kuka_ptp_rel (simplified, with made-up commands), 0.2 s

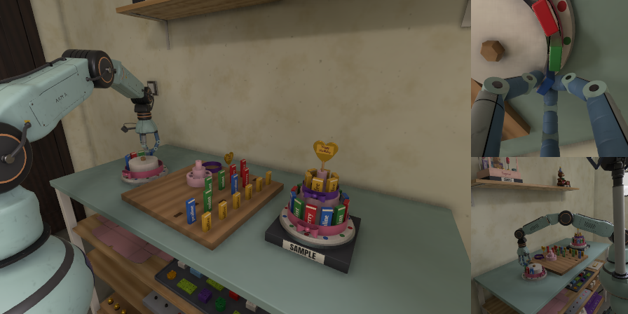R joints -31 59 50 -4 68 1, 572 342 941, -1 -3 -100, 85 52 -3, 6, tips 0 -16 146, 6 6 144, -7 6 144. Torso joints 311. Base. Camera -73 -555 1286, 79 51 -34, 55 -84 0

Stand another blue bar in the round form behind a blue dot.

PTP_REL {A1 0.00, A2 0.04, A3 -0.07, A4 0.00, A5 0.04, A6 0.00}
GRIP(0.0)
SET_thumb({thumb_x 0.0, thumb_y -20.0, thumb_z 12.0})
SET_index({index_x 5.0, index_y 12.1, index_z 6.5})
SET_middle({middle_x -5.0, middle_y 11.1, middle_z 5.5})
